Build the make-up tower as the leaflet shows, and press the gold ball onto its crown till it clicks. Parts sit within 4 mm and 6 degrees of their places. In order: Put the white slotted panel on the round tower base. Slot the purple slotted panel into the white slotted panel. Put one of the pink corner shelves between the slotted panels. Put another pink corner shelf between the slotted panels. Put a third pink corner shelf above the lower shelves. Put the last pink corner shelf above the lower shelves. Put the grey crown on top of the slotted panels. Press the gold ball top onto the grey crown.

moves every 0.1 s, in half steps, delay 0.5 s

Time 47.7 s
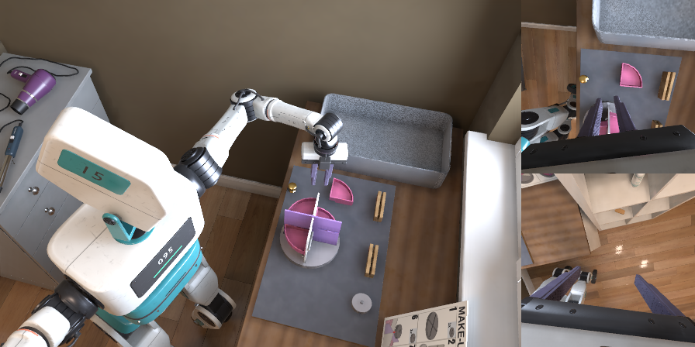C556 R444782257500600500442500419128e370716269 L539825456499600500600501500028e481780498

L553540522501470498500
L541532516500476498500
L523516509500488498500
L509504502
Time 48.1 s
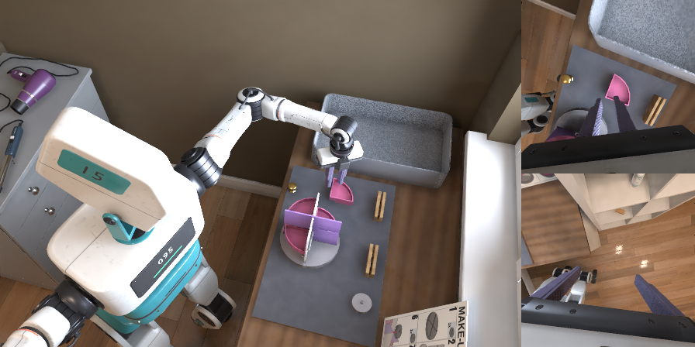C556 R444782257500600500442500419128e370716269 L552835461499600499596501527028e486777496

hold
L500500500
L500502500
L500516500e501510498
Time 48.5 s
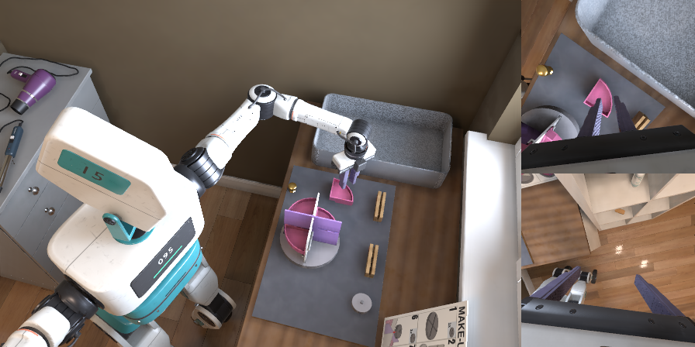C556 R444782257500600500442500419128e370716269 L564845467499600500587501550028e495771493

L500530500e501512498
L500536502
L499534502
L500518500
